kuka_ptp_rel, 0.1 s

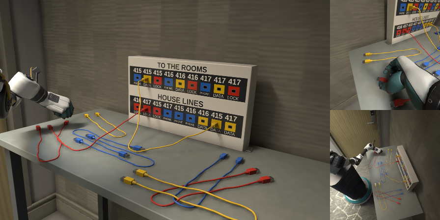R joints 29 -8 55 -56 -68 129, 610 -273 894, 58 -9 -81, -16 -99 0, 15, tips 15 26 124, 15 68 125, 6 43 74, -9 40 66, -21 39 59. Torso joints 438. Base. Camera -547 -392 1219, 93 -26 -26, -26 -97 3

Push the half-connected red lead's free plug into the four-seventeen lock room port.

PTP_REL {A1 -0.27, A2 0.16, A3 -0.54, A4 -0.29, A5 0.85, A6 0.58}
GRIP(15.2)
